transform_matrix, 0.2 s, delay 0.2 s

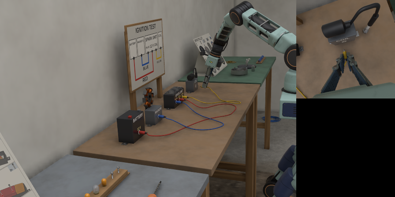R 561 -429 905, 34 1 -94, -1 -100 -1, 11. Base. Camera 7 1596 1414, 40 -87 -27, -91 -40 -7
matrix: 0.942 -0.014 0.336 0.561 -0.018 -1.000 0.008 -0.429 0.336 -0.014 -0.942 0.905; gripper: 0.011
base: 0.000 0.000 0.000

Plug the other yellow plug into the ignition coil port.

matrix: 0.939 -0.013 0.345 0.587 -0.016 -1.000 0.004 -0.438 0.345 -0.010 -0.939 0.905; gripper: 0.000
